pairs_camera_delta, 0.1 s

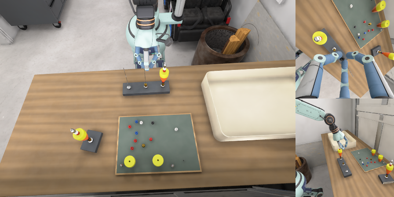R -2 -132 597, 3 74 67, -89 33 -33, 14, tips 0 -16 146, 11 7 145, -14 8 146. Base. Camera 689, -4 -46 -89

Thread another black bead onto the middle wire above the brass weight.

position x=-6 y=-6 z=+3 grip=-2 thumb thumb_x=+0 thumb_y=+1 thumb_z=+0 index index_x=-1 index_y=+0 index_z=+0 middle middle_x=+1 middle_y=-1 middle_z=-1 | base forward=+0 left=+0 turn_left=+0.0
